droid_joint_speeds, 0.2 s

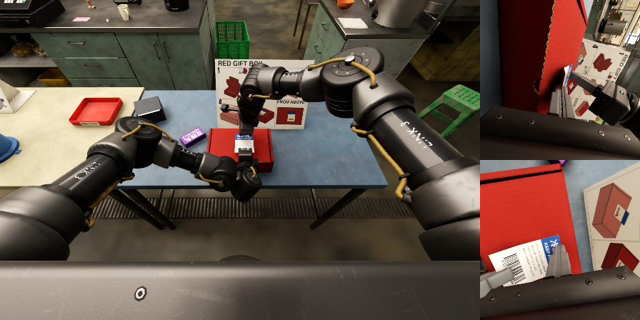R joints 89 -3 -119 60 -51 4 -113, 653 -9 98, 23 14 -96, 97 0 23, 0. L joints 67 3 -117 97 -6 -93 34, 556 -18 97, 91 0 -41, 41 0 91, 0. Torso joints 819. Base. Head 0 56. Camera 122 0 683, 56 0 -83, 0 -100 0

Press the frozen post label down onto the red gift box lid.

[-0.08, -0.02, -0.04, -0.10, 0.06, 0.00, -0.05, 1.00, 0.00, 0.00, 0.01, -0.02, 0.00, 0.02, 0.00, 1.00, 0.000, 0.000, 0.000, 0.00, 0.00, 0.00]
